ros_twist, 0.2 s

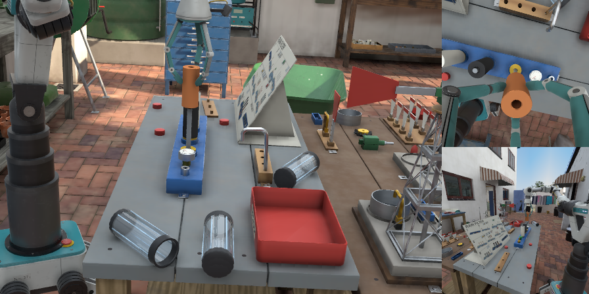R 356 -444 242, -1 0 -100, -64 -77 1, 36, tips 0 -23 199, 22 13 199, -21 13 199. Base. Camera -129 -1680 574, 40 85 -36, 91 -40 6

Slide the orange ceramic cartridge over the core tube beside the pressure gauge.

twist: {linear: {x: -0.003, y: -0.002, z: -0.031}, angular: {x: -0.02, y: 0.04, z: 0.00}}
gripper: {position: 0.021}
thumb: {thumb_x: 0.000, thumb_y: 0.000, thumb_z: 0.000}
index: {index_x: 0.000, index_y: 0.000, index_z: 0.000}
middle: {middle_x: 0.000, middle_y: 0.000, middle_z: 0.000}
cmd_vel: {linear: {x: 0.000, y: 0.000}, angular: {z: 0.00}}
